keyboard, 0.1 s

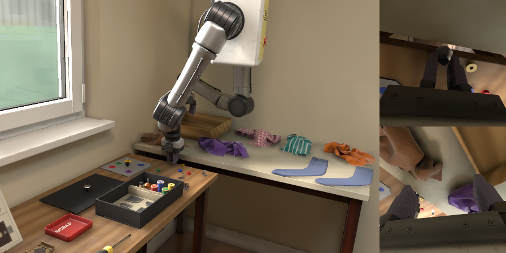R -3 440 1904, -1 100 0, 79 1 61, 94. L -44 613 1672, 5 99 12, 91 0 -41, 20. Base. Camera 638, 2 26 97, 100 -6 0

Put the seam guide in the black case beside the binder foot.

L> x20
